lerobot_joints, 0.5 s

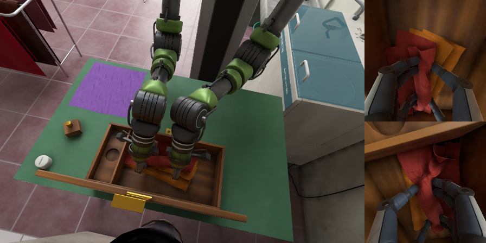R joints -6 24 87 -8 -72 -167, 670 -177 33, 0 0 -100, -99 12 0, 29, tips 0 -23 146, 12 22 147, -12 23 146. L joints -29 35 69 -20 -69 -149, 666 -68 35, 0 0 -100, 100 1 0, 24, tips 0 21 145, 12 -20 147, -12 -20 146. Torso joints 556. Base. Camera 833 -68 651, -48 -3 -88, -20 98 8
{"right_j1.pos": -5.8, "right_j2.pos": 24.0, "right_j3.pos": 87.1, "right_j4.pos": -8.5, "right_j5.pos": -72.0, "right_j6.pos": -167.4, "right_grip.pos": 23, "right_thumb_x.pos": 0.0, "right_thumb_y.pos": -23.3, "right_thumb_z.pos": 145.5, "right_index_x.pos": 11.5, "right_index_y.pos": 22.4, "right_index_z.pos": 146.6, "right_middle_x.pos": -11.5, "right_middle_y.pos": 22.5, "right_middle_z.pos": 146.5, "left_j1.pos": -29.4, "left_j2.pos": 34.8, "left_j3.pos": 69.3, "left_j4.pos": -20.0, "left_j5.pos": -68.8, "left_j6.pos": -148.9, "left_grip.pos": 19, "left_thumb_x.pos": 0.0, "left_thumb_y.pos": 21.1, "left_thumb_z.pos": 145.1, "left_index_x.pos": 11.5, "left_index_y.pos": -19.7, "left_index_z.pos": 146.6, "left_middle_x.pos": -11.5, "left_middle_y.pos": -19.9, "left_middle_z.pos": 146.5, "t1.pos": 556.5, "forward.pos": 0.0, "left.pos": 0.0, "turn_left.pos": 0.0}

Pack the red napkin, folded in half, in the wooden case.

{"right_j1.pos": -5.8, "right_j2.pos": 24.0, "right_j3.pos": 87.1, "right_j4.pos": -8.5, "right_j5.pos": -72.0, "right_j6.pos": -167.4, "right_grip.pos": 0, "right_thumb_x.pos": 0.0, "right_thumb_y.pos": -5.1, "right_thumb_z.pos": 140.4, "right_index_x.pos": 11.5, "right_index_y.pos": 8.3, "right_index_z.pos": 142.9, "right_middle_x.pos": -11.5, "right_middle_y.pos": 8.2, "right_middle_z.pos": 142.8, "left_j1.pos": -29.4, "left_j2.pos": 34.8, "left_j3.pos": 69.3, "left_j4.pos": -20.0, "left_j5.pos": -68.8, "left_j6.pos": -148.9, "left_grip.pos": 0, "left_thumb_x.pos": 0.0, "left_thumb_y.pos": 6.8, "left_thumb_z.pos": 140.9, "left_index_x.pos": 11.5, "left_index_y.pos": -6.7, "left_index_z.pos": 142.5, "left_middle_x.pos": -11.5, "left_middle_y.pos": -6.9, "left_middle_z.pos": 142.4, "t1.pos": 556.5, "forward.pos": 0.1, "left.pos": -0.1, "turn_left.pos": 0.0}
